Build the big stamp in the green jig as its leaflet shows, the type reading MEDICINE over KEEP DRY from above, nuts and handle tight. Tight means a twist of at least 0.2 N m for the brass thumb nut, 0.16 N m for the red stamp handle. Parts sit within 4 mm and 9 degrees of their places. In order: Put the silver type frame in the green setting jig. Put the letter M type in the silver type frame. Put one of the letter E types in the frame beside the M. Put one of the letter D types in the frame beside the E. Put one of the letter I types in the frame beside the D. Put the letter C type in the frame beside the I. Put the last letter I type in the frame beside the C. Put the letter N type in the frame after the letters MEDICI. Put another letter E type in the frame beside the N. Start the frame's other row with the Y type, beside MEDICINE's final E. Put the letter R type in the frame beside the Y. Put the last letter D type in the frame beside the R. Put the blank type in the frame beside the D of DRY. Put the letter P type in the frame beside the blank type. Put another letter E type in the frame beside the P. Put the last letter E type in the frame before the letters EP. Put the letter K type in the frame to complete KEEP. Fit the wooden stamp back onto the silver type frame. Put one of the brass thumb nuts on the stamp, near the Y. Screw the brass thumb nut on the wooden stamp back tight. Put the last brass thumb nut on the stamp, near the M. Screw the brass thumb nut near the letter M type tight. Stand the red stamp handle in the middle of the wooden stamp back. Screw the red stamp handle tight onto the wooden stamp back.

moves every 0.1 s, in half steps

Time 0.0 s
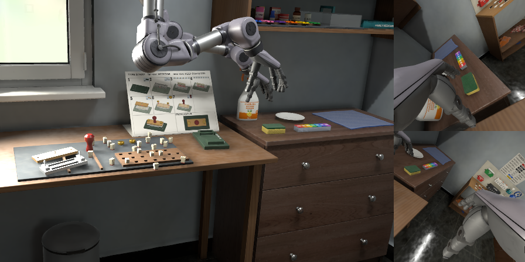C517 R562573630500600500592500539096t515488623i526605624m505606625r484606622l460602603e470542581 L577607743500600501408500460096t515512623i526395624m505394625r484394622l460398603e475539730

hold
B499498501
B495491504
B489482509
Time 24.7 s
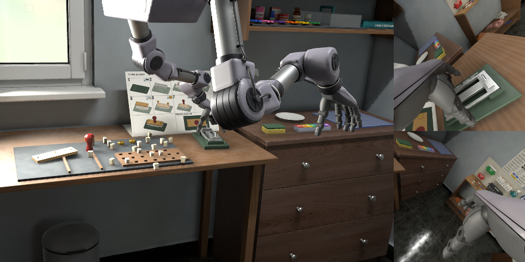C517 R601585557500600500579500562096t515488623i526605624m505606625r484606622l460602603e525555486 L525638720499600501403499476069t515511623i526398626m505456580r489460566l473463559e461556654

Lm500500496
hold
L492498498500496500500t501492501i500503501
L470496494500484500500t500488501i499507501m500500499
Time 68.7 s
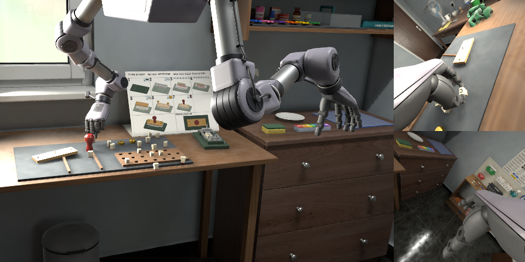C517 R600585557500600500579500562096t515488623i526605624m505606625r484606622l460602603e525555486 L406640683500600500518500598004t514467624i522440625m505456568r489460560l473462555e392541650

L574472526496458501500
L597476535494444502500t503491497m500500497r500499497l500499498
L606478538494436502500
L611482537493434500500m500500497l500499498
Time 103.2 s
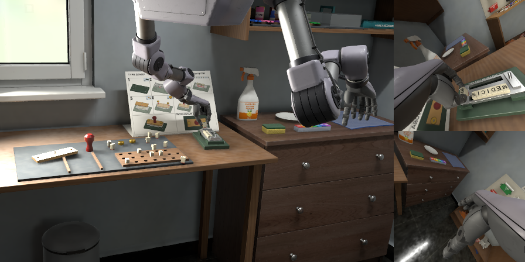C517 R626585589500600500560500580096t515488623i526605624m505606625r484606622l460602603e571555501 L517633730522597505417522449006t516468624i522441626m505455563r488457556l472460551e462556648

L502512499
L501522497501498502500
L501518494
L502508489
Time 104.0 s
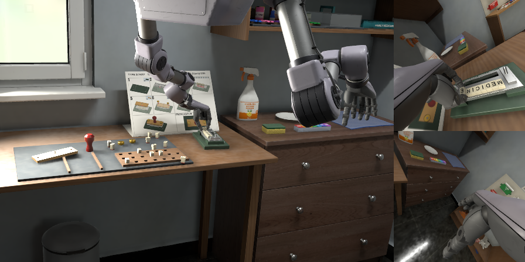C517 R626585589500600500560500580096t515488623i526605624m505606625r484606622l460602603e571555501 L517638729521598506417521448006t516468624i522441626m505455563r488457556l472460551e464556649

L496504498498500504500
L496504498497500509500
L506504501494500520500
L511506502493500529500
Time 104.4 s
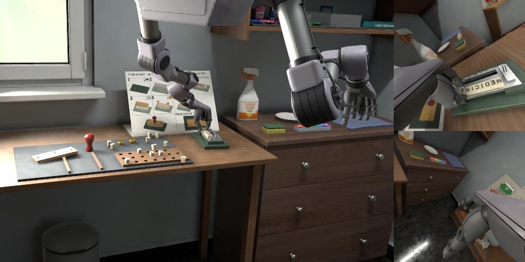C517 R626585589500600500560500580096t515488623i526605624m505606625r484606622l460602603e571555501 L517639728511599503415510448005t516468624i522440626m505455563r488457556l472460551e467555649

L509508503493500526500t501489497
L507506503497500517500
L504502502498500508500
hold
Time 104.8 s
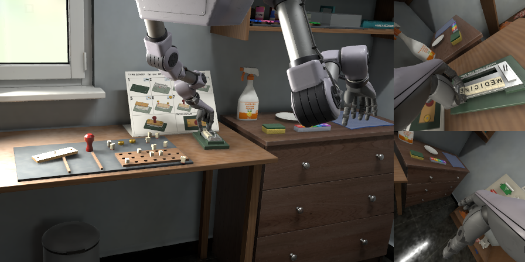C517 R626585589500600500560500580096t515488623i526605624m505606625r484606622l460602603e571555501 L518640729500600500415500448005t515468624i522440626m505455563r488457556l472460551e474553651

hold
Lt502492498i499509497
Lt501497499i500503499
Lt500501500i500499500
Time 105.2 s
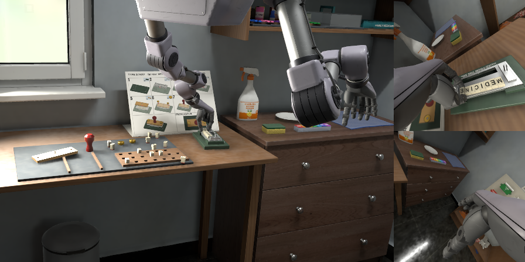C517 R626585589500600500560500580096t515488623i526605624m505606625r484606622l460602603e571555501 L518640729500600500415500448006t515468624i522440626m505455563r488457556l472460551e474553651

hold
Li500499500
Lt500501500i500499500
Lt500503500i500497500
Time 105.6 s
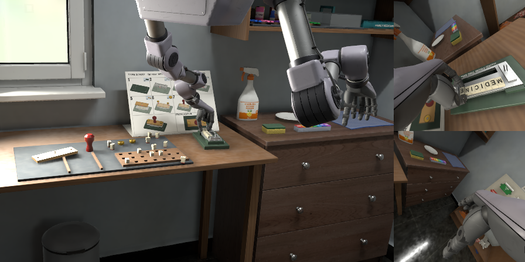C517 R626585589500600500560500580096t515488623i526605624m505606625r484606622l460602603e571555501 L518640729500600500415500448009t515470624i522438626m505455563r488457556l472460551e474553651

Lt500505500i500496500m500501503r500501503l500501502
Lt500503500m500502507r500501505l500501504
Lm500502507r500501505l500501504
Lm500501507r500501505l500501505
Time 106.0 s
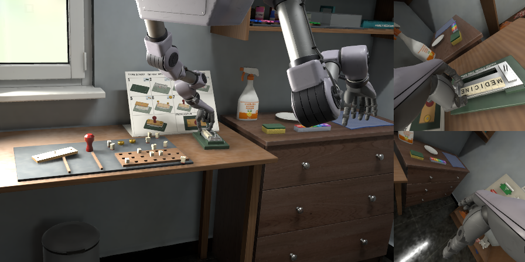C517 R626585589500600500560500580096t515488623i526605624m505606625r484606622l460602603e571555501 L518640729500600500415500448013t514473624i522434626m505457570r488458561l473461555e474553651

L500498500m500500505r500501504l500501504
L500496500r500502504l500501504
L500484500
L497474492m500500501
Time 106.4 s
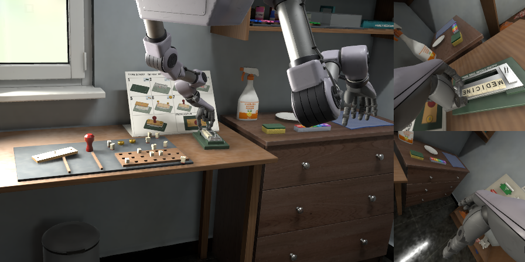C517 R626585589500600500560500580096t515488623i526605624m505606625r484606622l460602603e571555501 L518638729500600500415500448013t514474624i522434626m505457574r489460566l473462559e473554650

L488470460500506500500
L478474423500512500500
L470484393500516500500
L467492380498518501500
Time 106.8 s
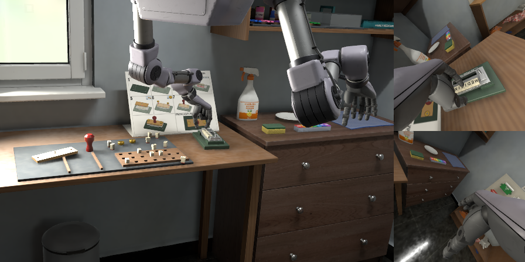C517 R626585589500600500560500580096t515488623i526605624m505606625r484606622l460602603e571555501 L513632711499600501410500456013t514474624i522434626m505457574r489460566l473462559e461562634

L465496374497520499500
L464500375499520498500
L464506375499520498500
L465510374497520499500
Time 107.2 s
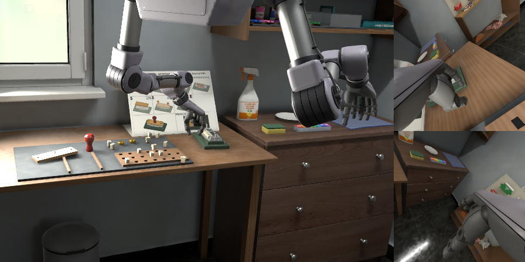C517 R626585589500600500560500580096t515488623i526605624m505606625r484606622l460602603e571555501 L505633684500600501405500469013t514474624i522434626m505457574r489460566l473462559e446566612

L465512374497520499500
L465514377497520499500
L465518382498520501500
L470520393500518500500
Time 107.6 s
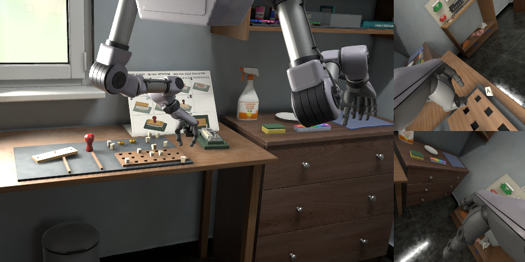C517 R626585589500600500560500580096t515488623i526605624m505606625r484606622l460602603e571555501 L498636658499600500401499484013t514474624i522434626m505457574r489460566l473462559e437563592

L479516421499512498500
L484512443497508499500
L492506474
L498502494500502500500
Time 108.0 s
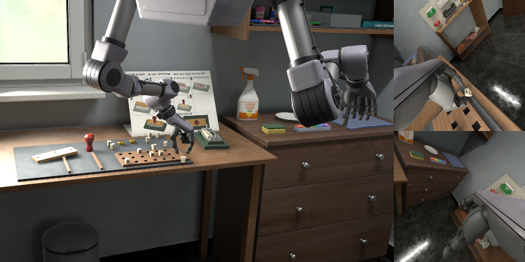C517 R626585589500600500560500580096t515488623i526605624m505606625r484606622l460602603e571555501 L495638648500600500401500489013t514474624i522434626m505457574r489460566l473462559e435560582

L500500500
hold
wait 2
L507512500500506500500
L512524500500510500500
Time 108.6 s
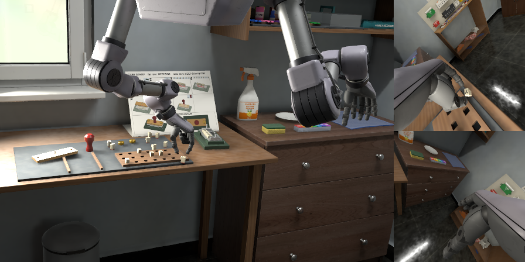C517 R626585589500600500560500580096t515488623i526605624m505606625r484606622l460602603e571555501 L496639647500600500400500491013t514474624i522434626m505457574r489460566l473462559e436560583

L510528501
L503528501
L497518499
L500506500
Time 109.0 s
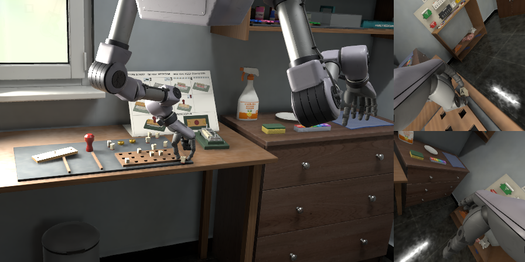C517 R626585589500600500560500580096t515488623i526605624m505606625r484606622l460602603e571555501 L497644647500600500400500493013t514474624i522434626m505457574r489460566l473462559e438561585

L500500500
hold
hold
hold
Lt501496500i500505500
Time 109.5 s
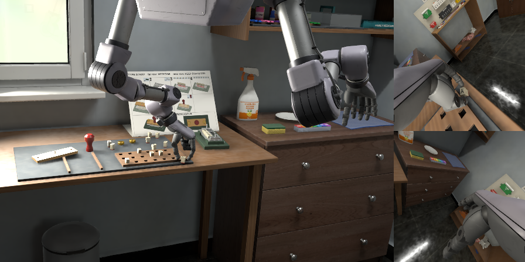C517 R626585589500600500560500580096t515488623i526605624m505606625r484606622l460602603e571555501 L497644647500600500400500493013t514474624i522434626m505457574r489460566l473462559e438561585

Lt500494500i499506500
Lt500495500i499506500
Lt500495500i499507500
Lt501498499i500504498
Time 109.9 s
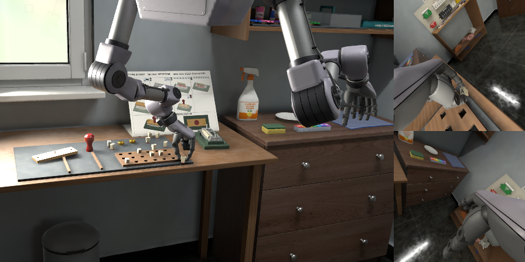C517 R626585589500600500560500580096t515488623i526605624m505606625r484606622l460602603e571555501 L497644648500600500400500493006t514469625i522439626m505457574r489460566l473462559e438561585

Lt501493498i499508497m500500498r500499499l500500499
Lt502488496i499511495m500500497r500500497l500500497
Lm500500497
L501494502t502488497i499512496m500500497r500500497l500500498
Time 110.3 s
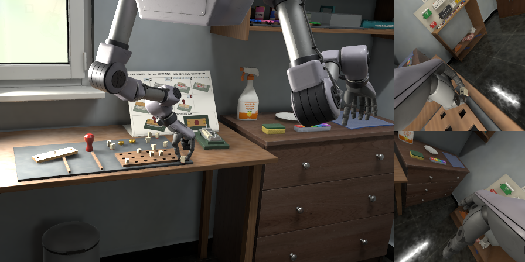C517 R626585589500600500560500580096t515488623i526605624m505606625r484606622l460602603e571555501 L497644647500600500400500493004t514468624i521441625m505457571r489460563l473462557e438561585

L499480503m500500497r500500497l500500498
L495470522498492501500m500500497l500500498
L491466556501478504500m500500497r500500497l500500498
L489466586502466506500
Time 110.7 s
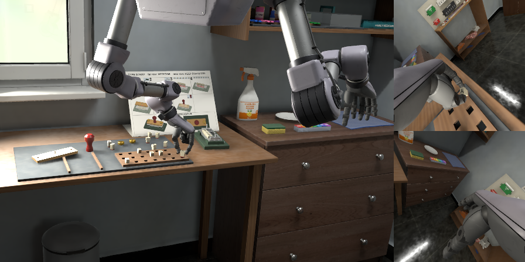C517 R626585589500600500560500580096t515488623i526605624m505606625r484606622l460602603e571555501 L496639653498600500401498486004t514468624i521441626m505457568r489460560l473462555e436561587

L489468600500458507500m500500497r500499497l500499498
L486472607500456507500
L485474613501454509500m500500497r500499498l500499498
L482476615499454510500
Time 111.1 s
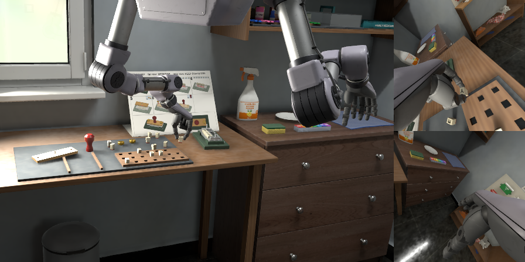C517 R626585589500600500560500580096t515488623i526605624m505606625r484606622l460602603e571555501 L493632676493600498411493455004t514468624i521441626m505457565r488459557l473461553e436563600

L484478614498454508500
L485482615498454508500m500498499r500498499l500499499
L483484616497452509500
L484486621497452509500
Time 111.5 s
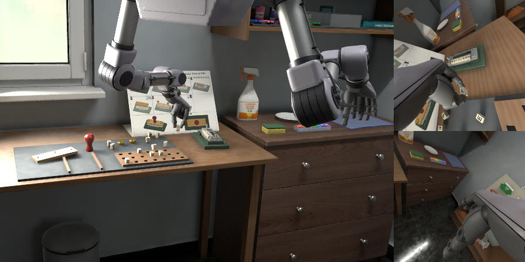C517 R626585589500600500560500580096t515488623i526605624m505606625r484606622l460602603e571555501 L489628701489599492433487427005t514468624i521441626m505455563r488457556l472460551e440564617

L484490621497452509500
L484494614496454508500
L483496609496454508500
L486496595497462507500
